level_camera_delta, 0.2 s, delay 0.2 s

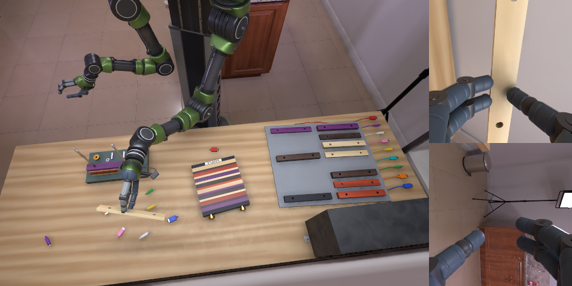R -769 955 803, -90 26 -36, -24 -97 -10, 34, tips 0 -26 146, 12 25 146, -12 25 146. L -285 764 178, -16 40 -90, 9 -90 -42, 15, tips 0 15 143, 12 -16 146, -12 -16 145. Base. Camera 1923, 0 88 47, 100 0 0

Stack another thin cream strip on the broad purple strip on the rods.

R500500500500500500499t500500499i500499500m500499500 L420509614561478492486t500473483i500518493m500518493
